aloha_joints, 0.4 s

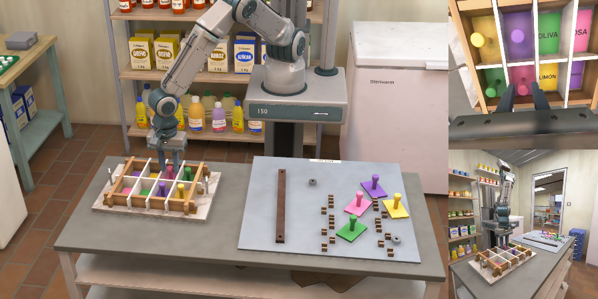R joints 22 48 -20 96 23 41 -51, 498 -323 71, 0 0 -100, -4 -100 0, 30. Torso joints 423. Base. Camera 1835 69 1009, -83 -14 -54, -14 99 -3
[0.386, 0.831, -0.352, 1.675, 0.399, 0.712, -0.895, 0.27, 0.423, 0.000, 0.000, 0.000]

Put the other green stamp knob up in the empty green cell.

[0.278, 0.729, -0.386, 1.727, 0.371, 0.762, -0.781, 0.27, 0.423, 0.000, 0.000, 0.000]
